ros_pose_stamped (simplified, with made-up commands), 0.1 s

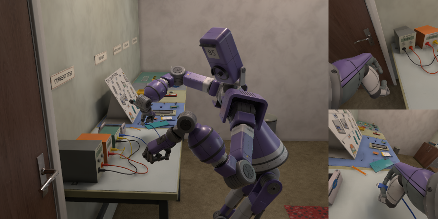R 521 -299 1005, 25 -15 -96, -53 -85 0, 3, tips 18 33 106, 18 58 108, 7 44 65, -10 42 58. L 431 393 1101, 5 -28 -96, -98 -17 0, 12, tips 17 -28 107, 17 -66 107, 6 -44 74, -10 -40 66. Base. Camera 390 1533 1667, 1 -96 -29, -100 0 -2
right_pose: {position: {x: 0.5211, y: -0.2995, z: 1.0049}, orientation: {x: 0.950, y: -0.274, z: 0.142, w: 0.039}}
right_gripper: {position: 0.0026}
right_thumb: {thumb_x: 0.0177, thumb_y: 0.0335, thumb_z: 0.1063}
right_index: {index_x: 0.0184, index_y: 0.0577, index_z: 0.1083}
right_middle: {middle_x: 0.0066, middle_y: 0.0444, middle_z: 0.0649}
right_ring: {ring_x: -0.0100, ring_y: 0.0425, ring_z: 0.0578}
left_pose: {position: {x: 0.4315, y: 0.3932, z: 1.1011}, orientation: {x: 0.758, y: -0.636, z: 0.113, w: 0.093}}
left_gripper: {position: 0.0118}
left_thumb: {thumb_x: 0.0172, thumb_y: -0.0280, thumb_z: 0.1068}
left_index: {index_x: 0.0174, index_y: -0.0660, index_z: 0.1075}
left_middle: {middle_x: 0.0060, middle_y: -0.0437, middle_z: 0.0742}
left_ring: {ring_x: -0.0098, ring_y: -0.0404, ring_z: 0.0660}
base: {forward: 0.0000, left: 0.0000, turn_left: 0.000}

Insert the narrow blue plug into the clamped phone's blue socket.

right_pose: {position: {x: 0.5509, y: -0.3159, z: 0.9979}, orientation: {x: 0.970, y: -0.195, z: 0.145, w: 0.027}}
right_gripper: {position: 0.0001}
right_thumb: {thumb_x: 0.0177, thumb_y: 0.0384, thumb_z: 0.1033}
right_index: {index_x: 0.0194, index_y: 0.0507, index_z: 0.1044}
right_middle: {middle_x: 0.0066, middle_y: 0.0454, middle_z: 0.0629}
right_ring: {ring_x: -0.0099, ring_y: 0.0425, ring_z: 0.0566}
left_pose: {position: {x: 0.4318, y: 0.3930, z: 1.1008}, orientation: {x: 0.758, y: -0.636, z: 0.113, w: 0.093}}
left_gripper: {position: 0.0119}
left_thumb: {thumb_x: 0.0179, thumb_y: -0.0272, thumb_z: 0.1073}
left_index: {index_x: 0.0177, index_y: -0.0665, index_z: 0.1079}
left_middle: {middle_x: 0.0061, middle_y: -0.0438, middle_z: 0.0737}
left_ring: {ring_x: -0.0098, ring_y: -0.0404, ring_z: 0.0661}
base: {forward: 0.0001, left: 0.0000, turn_left: 0.000}
